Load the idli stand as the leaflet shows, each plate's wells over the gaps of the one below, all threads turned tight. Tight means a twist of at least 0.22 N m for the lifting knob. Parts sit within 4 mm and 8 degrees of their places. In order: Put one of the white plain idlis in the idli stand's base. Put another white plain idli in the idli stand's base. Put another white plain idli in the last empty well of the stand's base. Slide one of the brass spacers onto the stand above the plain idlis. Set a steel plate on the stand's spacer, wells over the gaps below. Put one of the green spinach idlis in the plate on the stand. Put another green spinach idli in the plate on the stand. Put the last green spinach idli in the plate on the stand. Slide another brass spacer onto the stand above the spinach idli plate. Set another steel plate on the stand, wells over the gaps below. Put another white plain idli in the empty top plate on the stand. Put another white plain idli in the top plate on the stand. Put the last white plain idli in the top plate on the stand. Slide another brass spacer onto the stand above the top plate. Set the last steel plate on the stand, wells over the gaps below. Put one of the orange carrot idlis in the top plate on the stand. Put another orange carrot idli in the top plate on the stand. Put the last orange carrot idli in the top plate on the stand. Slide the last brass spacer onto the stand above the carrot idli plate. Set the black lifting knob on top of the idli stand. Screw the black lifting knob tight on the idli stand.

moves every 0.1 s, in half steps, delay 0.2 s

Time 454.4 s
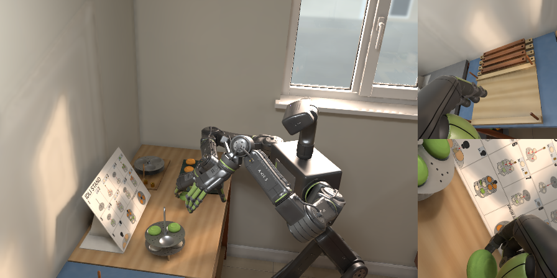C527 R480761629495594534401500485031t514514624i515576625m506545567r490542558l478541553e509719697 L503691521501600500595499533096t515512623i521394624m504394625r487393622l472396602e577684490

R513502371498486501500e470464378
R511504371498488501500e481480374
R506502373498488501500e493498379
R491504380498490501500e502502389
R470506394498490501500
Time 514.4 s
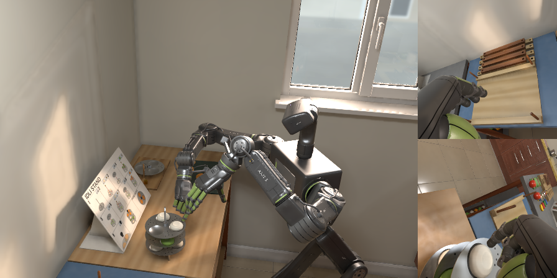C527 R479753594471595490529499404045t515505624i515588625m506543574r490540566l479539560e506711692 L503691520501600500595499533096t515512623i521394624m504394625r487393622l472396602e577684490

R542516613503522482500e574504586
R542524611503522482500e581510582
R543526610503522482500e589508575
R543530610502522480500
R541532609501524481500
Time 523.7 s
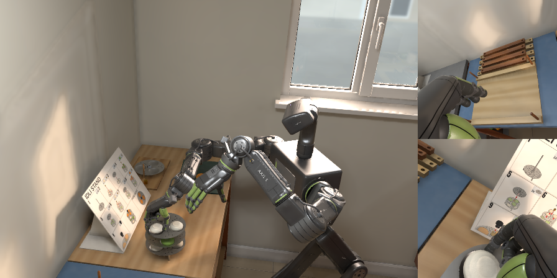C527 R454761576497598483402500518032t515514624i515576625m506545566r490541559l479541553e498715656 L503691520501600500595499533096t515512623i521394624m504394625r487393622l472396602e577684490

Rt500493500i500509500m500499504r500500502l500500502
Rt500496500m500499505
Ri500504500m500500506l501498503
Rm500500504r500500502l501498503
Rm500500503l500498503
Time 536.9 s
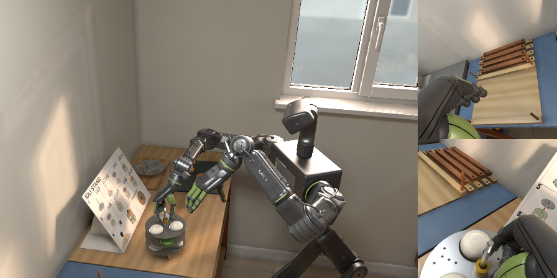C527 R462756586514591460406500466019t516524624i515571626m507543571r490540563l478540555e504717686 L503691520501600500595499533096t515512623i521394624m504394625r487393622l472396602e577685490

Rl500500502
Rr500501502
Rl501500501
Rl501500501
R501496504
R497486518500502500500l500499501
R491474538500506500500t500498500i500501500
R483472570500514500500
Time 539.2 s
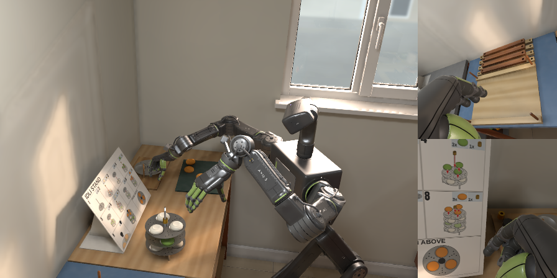C527 R440763678472590468426500567021t515522624i515572626m507544574r490540566l478539559e534715724 L503691521501600500595499533096t515512623i521394624m504394625r487393622l472396602e576685490

R476528616502544499500
R476528616500542500500
R476528616500540500500
R476526614502536501500
R476522607502530501500
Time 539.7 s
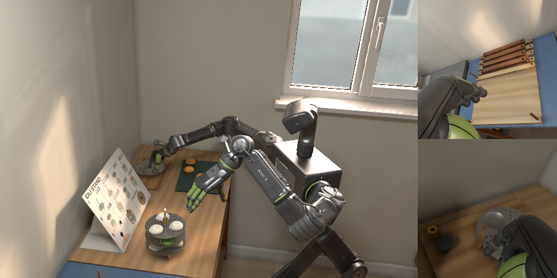C527 R434771708462591481456501590021t515522624i515572626m507544574r490540566l478539559e534716724 L503691521501600500595499533096t515512623i521394624m504394625r487393622l472396602e576685490

R476516595502524499500e470506476
R483510570500516500500
R488502543501510502500
R496500520
hold
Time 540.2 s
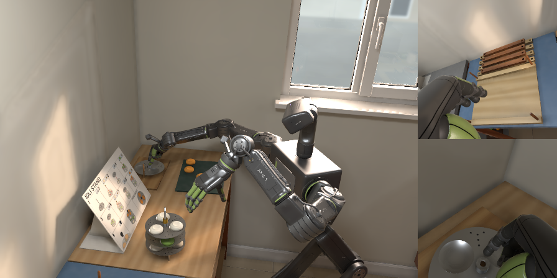C527 R427777738459591491482501598021t515522624i515572626m507544574r490540566l478539559e527719718 L503691521501600500595499533096t515512623i521394624m504394625r487393622l472396602e577685490

hold
hold
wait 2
R503494495
hold
hold
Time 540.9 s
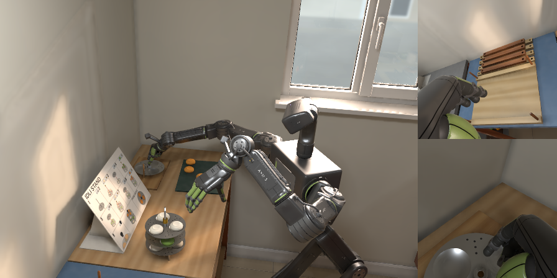C527 R426777739458591492483501599021t515522624i515572626m507544574r490540566l478539559e526719718 L503691521501600500595499533096t515512623i521394624m504394625r487393622l472396602e576685490

hold
R501514502
R502532506t500504500i500496499
R503534503i500494499m500500499r500500499l501500499
R502526501t500504500m499500500r500499500l501500500
R502514499t500504500i500496500
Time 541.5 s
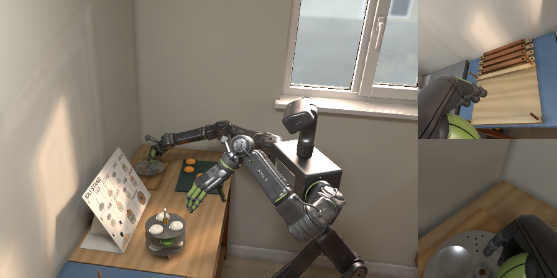C527 R426781739459591492483500599020t515522624i515571626m507544574r490540566l478539559e525721717 L503691521501600500595499533096t515512623i521394624m504394625r487393622l472396602e576685490

Rt500504500m500500501
Rt500504500i500497500
R504496499t500504500i500497500r500501500
Rt500504500i500497500
Rt499499500i500496500
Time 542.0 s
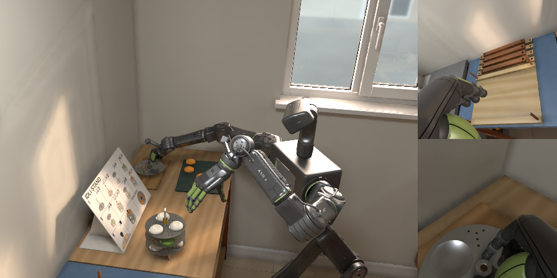C527 R426785740458591492483500599010t516529624i516565625m506544574r490540566l479539559e525722716 L503691521501600500595499533096t515512623i521394624m504394625r487393622l472396602e576685490

Rt500502499i500498499m500500499r500500499
Rt500504499i500497499m500500497r500500497l500500498
Rt500506499i500497499
Rm500500497r500500497l500500497
Rm500500497r500500497
Rr500501498l500501498
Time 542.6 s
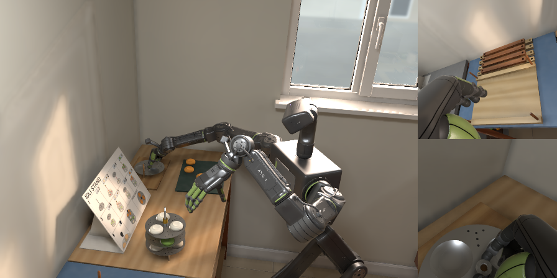C527 R426785740458591492483500599008t516531624i515563625m507544571r490540563l479539557e525722716 L503691521501600500595499533096t515512623i521394624m504394625r487393622l472396602e576685490

Ri501496499m500500498r500501498
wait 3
R504496501
hold
R502496499
hold
R512488498t500508498i500493498
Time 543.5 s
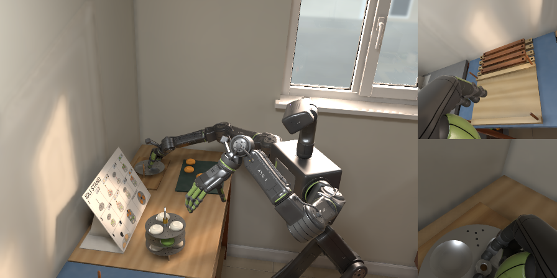C527 R426785740458591492483500599008t516531624i516563625m507544568r490541561l479540555e525722717 L503691521501600500595499533096t515512623i521394624m504394625r487393622l472396602e576685490

R530474502t501513496i501488496m500500498r500501498l500500498
R552454499m500500497r500500497
R575434486500498500500r500501497l500501498
R590426465500490500500m500500497l500501498
R589428442500478500500r499501498
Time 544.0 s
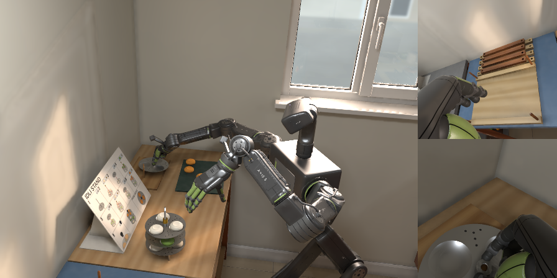C527 R436777739459591492483500598006t515532624i515563625m507544566r490541558l478541553e536717725 L503691521501600500595499533096t515512623i521394624m504394625r487393622l472396602e577685489

R583436423500468500500m500501498r499501498l500501498
R573444409498462501500
R561450398498456499500
R550454389499452498500e541496513
R542460383500450500500
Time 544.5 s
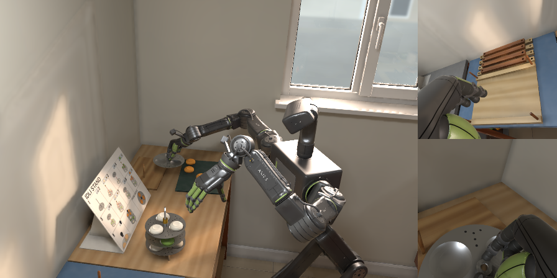C527 R457761718462591481455500589007t515532624i515563625m507545563r490543556l478542551e557709735 L503691521501600500595499533096t515512623i521394624m504394625r487393622l472396602e576685490

R535464381498448501500
R527466381498446499500
R519468382498448501500
R510470380498448501500
R506472381500448500500
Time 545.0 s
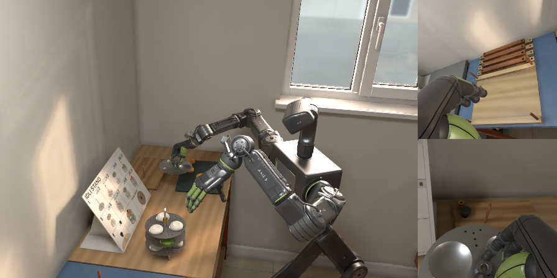C527 R466753689474591467421500562007t515532624i515563625m507545563r490543556l478542551e561709735 L503691521501600500595499533096t515512623i521394624m504394625r487393622l472396602e576685490

R500470381500448500500
R493470379498448501500
R486468377498450501500
R482468376500450500500
R476464378500454500500e405502441 Le500500500
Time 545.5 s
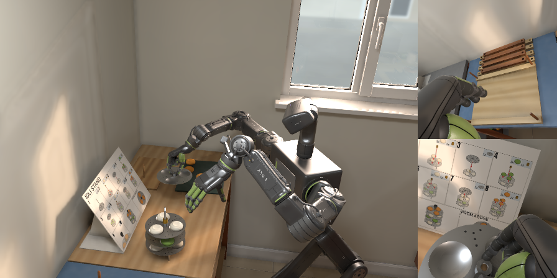C527 R465745652495591458401500512007t515532624i515563625m507545563r490543556l478542551e541712728 L503691521501600500595499533096t515512623i521394624m504394625r487393622l472396602e576685490

R468460380499458502500e406494430
R462460388499462502500
R460462401500470500500
R465466425500480500500
R477474451499488502500
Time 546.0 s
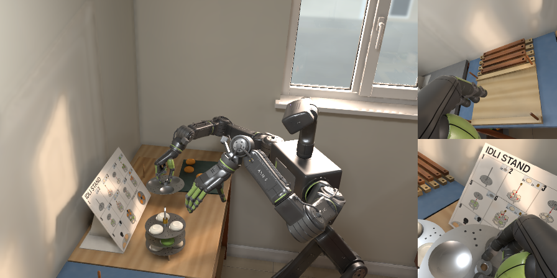C527 R456736621512591459403501474007t515532624i515563625m507545563r490543556l478542551e516712708 L503691521501600500595499533096t515512623i521394624m504394625r487393622l472396602e576685490

R489484476499494502500
R498492492t503512497
hold
hold
hold
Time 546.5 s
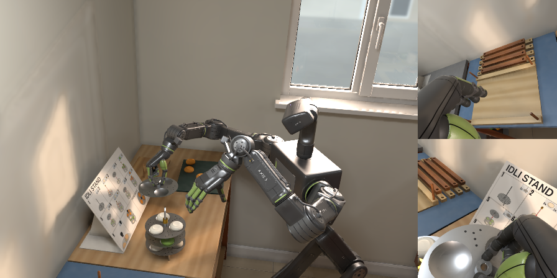C527 R453733613514591460405500468007t516532624i515563625m507545563r490543556l478542551e511711701 L503691521501600500595499533096t515512623i521394624m504394625r487393622l472396602e577685490

hold
hold
R502496501
hold
hold
hold
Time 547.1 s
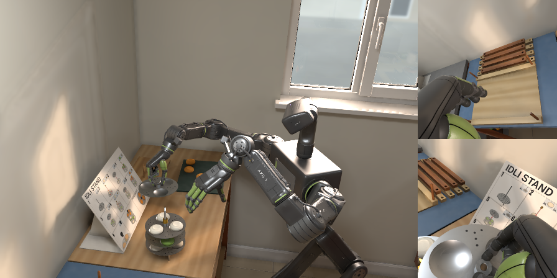C527 R453733614514591460405500468007t516532624i515563625m507545563r490543556l478542551e511711702 L503691521501600500595499533096t515512623i521394624m504394625r487393622l472396602e577685490

R505498488
R511498474
R518496455502502501500
R522496441
R526496434503502503500e477486457
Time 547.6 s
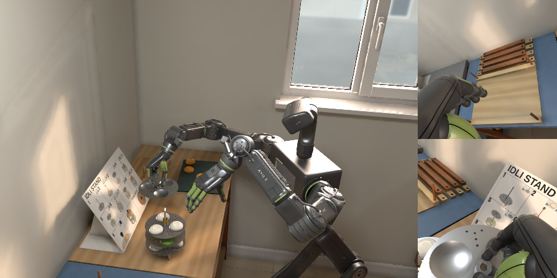C527 R454733610513591460405500468007t516532624i515563625m507545563r490543556l478542551e509711699 L503691521501600500595499533096t515512623i521394624m504394625r487393622l472396602e576685490

R528496433503504503500
R526496434503504503500
R525500436503502503500
R520502448502502501500
R514502464
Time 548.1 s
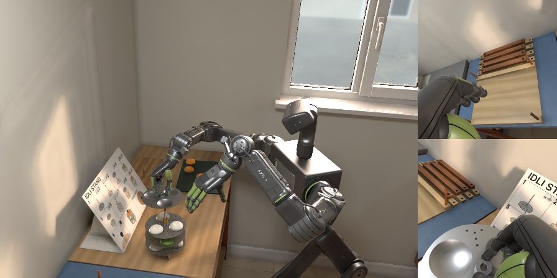C527 R459733594510592462404499471007t516532624i515563625m507545563r490543556l478542551e505709689 L503691520501600500595499533096t515512623i521394624m504394625r487393622l472396602e576685490

R508500485
hold
hold
Rt501512496
hold
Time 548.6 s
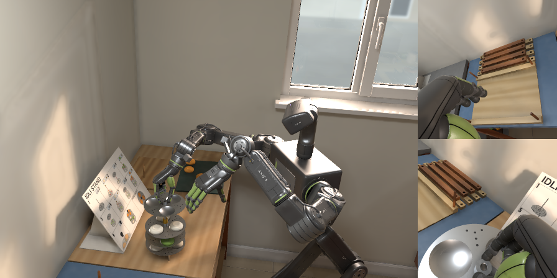C527 R462734585510593463404499472007t516532624i515563625m507545563r490543556l478542551e502709682 L503691520501600500595499533096t515512623i521394624m504394625r487393622l472396602e577685490

R502498499
hold
R502500501
R502502501
R502502501
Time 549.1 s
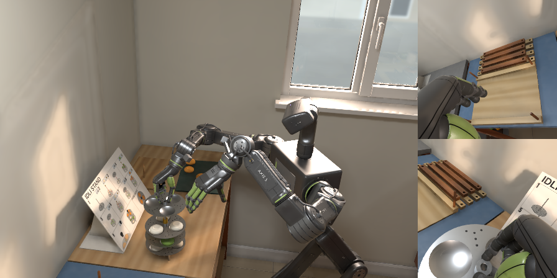C527 R462734585510592463404499472007t516532624i515563625m507545563r490543556l478542551e502709682 L503691520501600500595499533096t515512623i521394624m504394625r487393622l472396602e577685490

R502502501
R502504501
R502506501
R502506501
R502504501
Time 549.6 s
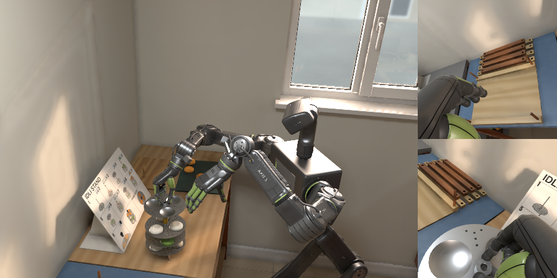C527 R462736585510592463404499472007t516532624i515563625m507545563r490543556l478542551e502710682 L503691520501600500595499533096t515512623i521394624m504394625r487393622l472396602e577685490

hold
hold
hold
R502512501
R502528501
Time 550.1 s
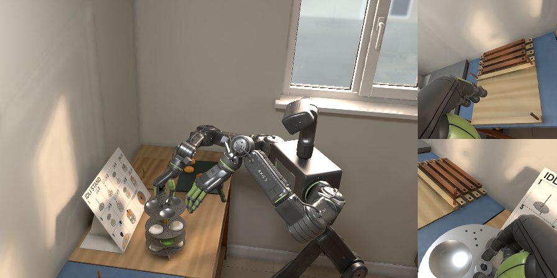C527 R462737585510592463404499472007t516532624i515563625m507545563r490543556l478542551e502710683 L503691520501600500595499533096t515512623i521394624m504394625r487393622l472396602e577685490

R502542501e501514502
R502546501
R502536501
R502522501t501509498i502491498
R502508501t500503499i500497499
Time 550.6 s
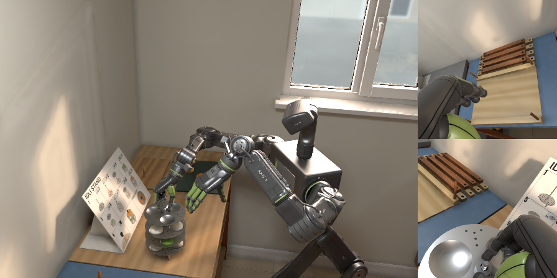C527 R462748585510593463404499472006t515532624i515563625m507545563r490543556l478542551e502715684 L503691520501600500595499533096t515512623i521394624m504394625r487393622l472396602e576685490

Rt500499500i500501500
Rt500497500i500503500
R502498499t500495500i500505500
Rt500492500i500507500m500498503r500498504l501498503
Rt500494500i500504500m500498507r500499504l501497505
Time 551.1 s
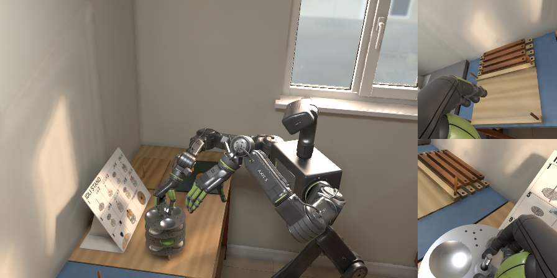C527 R462750585510592463404499472010t515530624i515565625m507545563r490543556l478542551e503715684 L503691520501600500595499533096t515512623i521394624m504394625r487393622l472396602e576685490

Rm499499509r500498507l500499503
R502498501l500499505
Rm500501504r500499505
Rr500500502l501499504
Rr500500502l501500502
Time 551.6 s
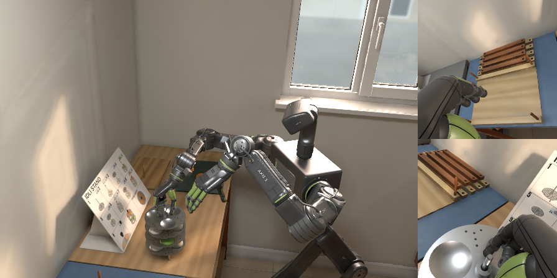C527 R462750585510592463404499472019t515523624i515571625m506543572r490540563l478539557e503715684 L503691520501600500595499533096t515512623i521394624m504394625r487393622l472396602e576685490

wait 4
R501498502
hold
hold
hold
R503484518
R506472540t500493500i500507500
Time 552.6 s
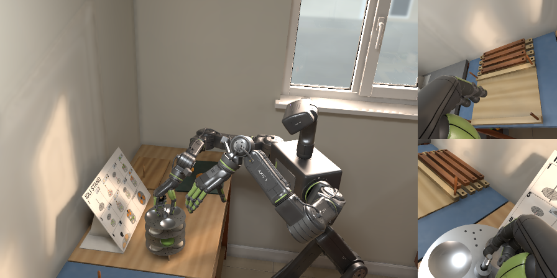C527 R462750585510592463404499472019t515523624i515571625m507544574r490540566l479539559e503716684 L503691520501600500595499533096t515512623i521394624m504394625r487393622l472396602e576685490

R513474571t500482500i500518500
R520482596
R526494613
R530506620e569494598
R532514622
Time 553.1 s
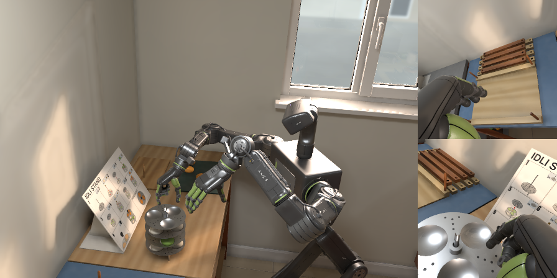C527 R465745603509592463404498472043t515507624i515587625m507544574r490540566l479539559e508714697 L503691520501600500595499533096t515512623i521394624m504394625r487393622l472396602e577685490

R531518618500498500500
R533526616499494498500
R533532616499492498500
R533534616499492498500
R533536616499490498500
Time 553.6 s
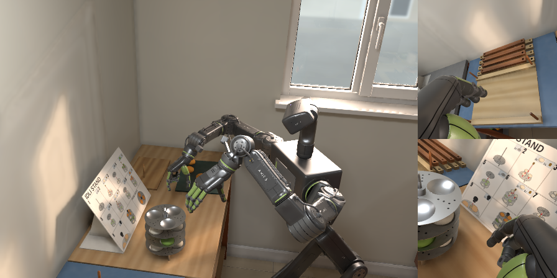C527 R473751636511592463405498469046t515505624i515588625m507544574r490540566l479539559e532714723 L503691521501600500595499533096t515512623i521394624m504394625r487393622l472396602e576685490

R532536614499490498500
R533538611499490498500
R533540611498488499500e575492519
R533540611498488499500
R535538611499488498500
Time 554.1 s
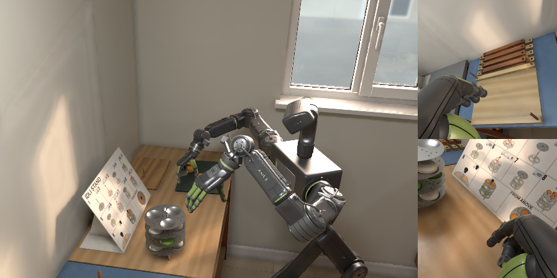C527 R482762668515592463408500461046t515505624i515588625m507544574r490540566l479539559e559709735 L503691521501600500595499533096t515512623i521394624m504394625r487393622l472396602e576685490

R536538612499488498500
R535536611500490500500
R535536611500492500500
R532532601500494500500
R528526588
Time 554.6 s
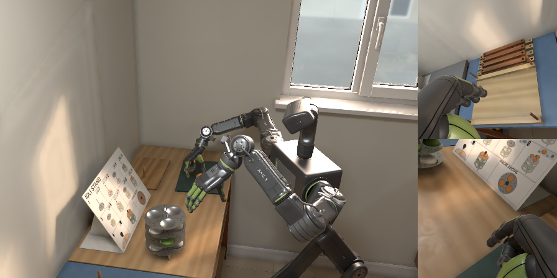C527 R491773699520591462412500453046t515505624i515588625m507544574r490540566l479539559e573709737 L503691521501600500595499533096t515512623i521394624m504394625r487393622l472396602e576685490

R521518565502498499500
R514510540502498499500
R507504517
hold
hold
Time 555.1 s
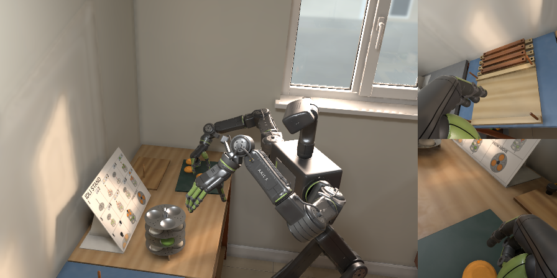C527 R497779718521590463413500451046t515505624i515588625m507544574r490540566l479539559e575711737 L503691521501600500595499533096t515512623i521394624m504394625r487393622l472396602e576685490

hold
hold
R501496498
R501496496
hold
R501498498
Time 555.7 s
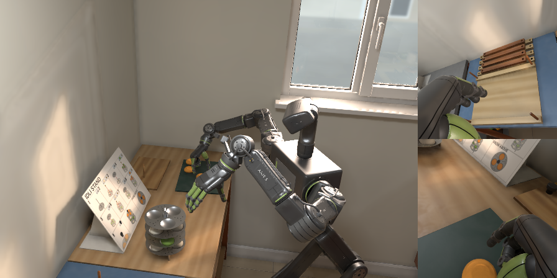C527 R497779718521591463413500450046t515505624i515588625m507544574r490540566l479539559e575711737 L503691521501600500595499533096t515512623i521394624m504394625r487393622l472396602e576685490

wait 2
R502518499
R500536500t500506500i500494500
R500538500
R500532500t500505500i500494500
R501516498t500504500i500495500
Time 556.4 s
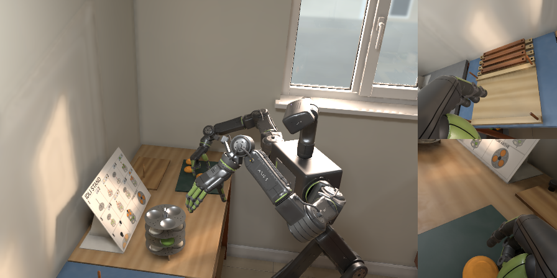C527 R497783718521591463413500450044t515506624i515587625m507544574r490540566l479539559e574712737 L503691521501600500595499533096t515512623i521394624m504394625r487393622l472396602e576685490

Rt500504500i500495500
R504498499i500495500
Rt500504500i500495500
Rt500499500i499500500
Rt500504500i500496500r500500499l500500499
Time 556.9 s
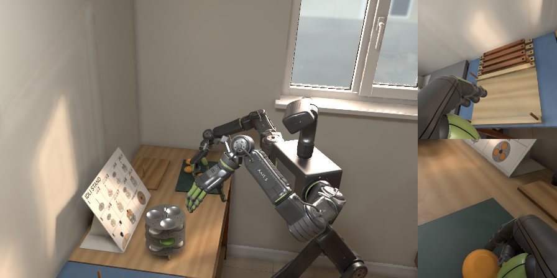C527 R497788718521591463413500450033t515513624i515578625m507544574r490540566l479539559e572712737 L503691521501600500595499533096t515512623i521394624m504394625r487393622l472396602e576685490

Rt500505500i500495500m500500497r500500497l500500497
Rt500506500i501494500
Rt500506499i501493499m500500497r500500497l501501497
Rt500506499m500500497r500500497l501501498
Rm500500497l501501498
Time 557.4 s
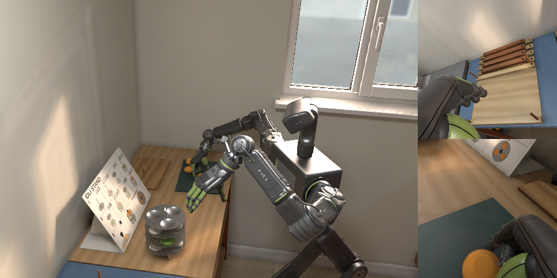C527 R497788718521591463413500450031t515514624i515577626m507544571r490540563l478539557e572712737 L503691521501600500595499533096t515512623i521394624m504394625r487393622l472396602e576685490

Rm500500497r500501498l500501498
R500496494
R493488477
R483478457
R473468431
R464458408
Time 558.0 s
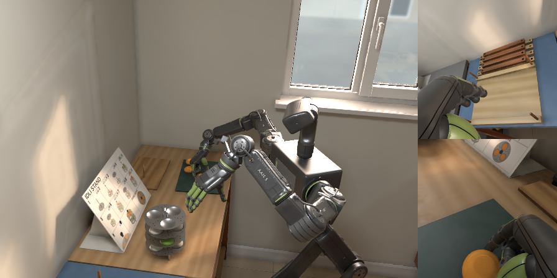C527 R496786715521591463413500450031t515514624i515576625m507544567r490541560l478541554e572712737 L503691521501600500595499533096t515512623i521394624m504394625r487393622l472396602e576685490

R458452396
R459450391
R458448389
R458446389
R458446389
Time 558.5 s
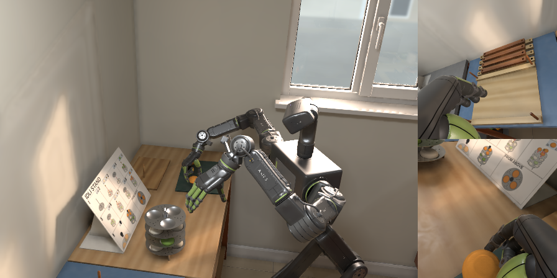C527 R486776692521591464413500450031t515514624i515576625m507544567r490541560l478541554e566710736 L503691521501600500595499533096t515512623i521394624m504394625r487393622l472396602e576685490

R461448391
R463446390
R463446390
R463448390
R463450390e413498453
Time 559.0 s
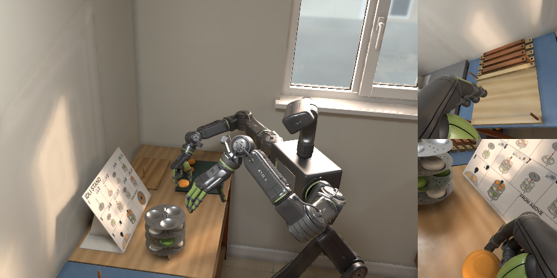C527 R473761658521591464413500450031t515514624i515576625m507544567r490541560l478541554e544713730 L503691521501600500595499533096t515512623i521394624m504394625r487393622l472396602e576685490

R464452388e412490445
R464454386e414488436
R466460385e419488424
R465462383e420482415
R465470383
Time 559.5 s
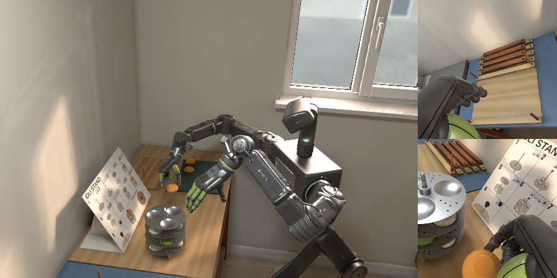C527 R462748627521591463413501450031t515514624i515576625m507544567r490541560l478541554e520711713 L503691521501600500595499533096t515512623i521394624m504394625r487393622l472396602e576685490

R467476383
R469486390
R473492404
R481498429
R489500455
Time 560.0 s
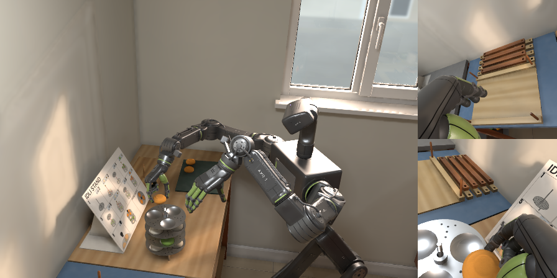C527 R454742598522591464413501450031t515514624i515576625m507544567r490541560l478541554e506708692 L503691520501600500595499533096t515512623i521394624m504394625r487393622l472396602e576685490

R496500480
hold
hold
hold
hold
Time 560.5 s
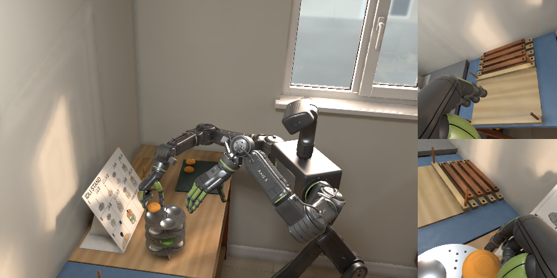C527 R450743587521591463413500451031t515514624i515576625m507544567r490541560l478541554e502708681 L503691520501600500595499533096t515512623i521394624m504394625r487393622l472396602e577685490

hold
R501498504
hold
hold
hold
R503514503e501504502
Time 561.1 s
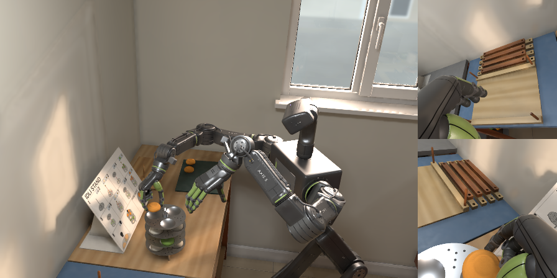C527 R450743587521591463413500451031t515514624i515576625m507544567r490541560l478541554e502708682 L503691520501600500595499533096t515512623i521394624m504394625r487393622l472396602e577685490

R502528506e501508504
R502530506e501514504
R502524501t501505500i500496500r500501499e500512500
R502512499t500502500i500499500r500500499
Rt500499500i500501500r500499500
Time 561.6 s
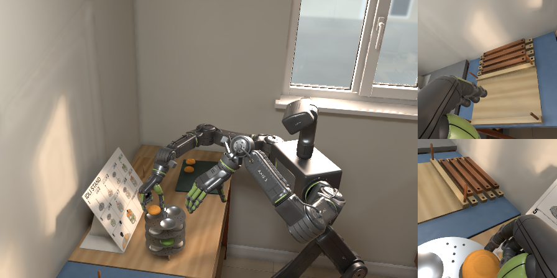C527 R450748588521591463413500451031t515514624i515576625m507544567r490541560l478541554e502709683 L503691520501600500595499533096t515512623i521394624m504394625r487393622l472396602e577685490

Rt500497500i500503500r500500501
Rt500495500i500505500
Rt500493500i500508500m500500503r500500502l500500502
R502498501t500496500m500500505r500499504l500500503
Rm500500506r500499505
